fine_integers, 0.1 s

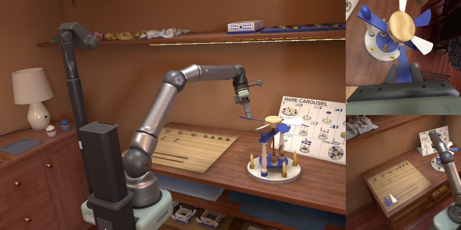R 565 -275 1058, -33 -35 -88, -84 -32 44, 36. Camera -850 -786 1594, 79 53 -32, 52 -85 -10
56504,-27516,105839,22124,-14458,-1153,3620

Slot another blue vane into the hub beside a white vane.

56698,-28087,105921,22212,-14626,-1263,0
